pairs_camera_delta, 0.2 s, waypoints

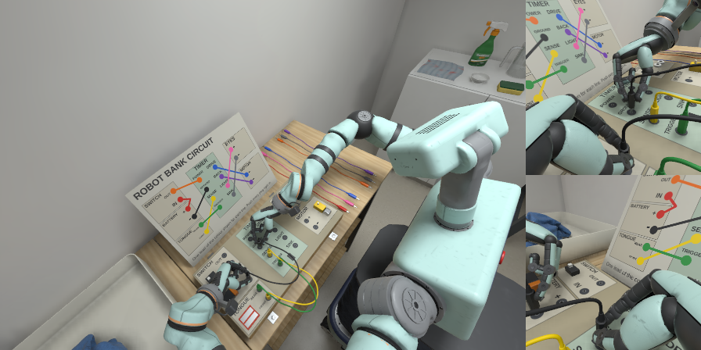R -12 195 702, -10 99 14, -97 -13 21, 2, tips 13 28 104, 14 48 106, 6 38 55. L -45 272 637, 68 33 65, 25 73 -64, 2, tips 13 -28 104, 14 -47 105, 6 -38 53. Base. Camera 1568, -9 -64 -77

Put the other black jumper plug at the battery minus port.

R: position x=+0 y=+0 z=+0 grip=-2 thumb thumb_x=+0 thumb_y=+6 thumb_z=-2 index index_x=+1 index_y=-6 index_z=-2 middle middle_x=+0 middle_y=+0 middle_z=+0 | L: position x=+0 y=+0 z=+0 grip=-2 thumb thumb_x=+1 thumb_y=-11 thumb_z=-4 index index_x=+2 index_y=+12 index_z=-4 middle middle_x=+0 middle_y=+1 middle_z=+0 | base forward=+0 left=+0 turn_left=+0.0
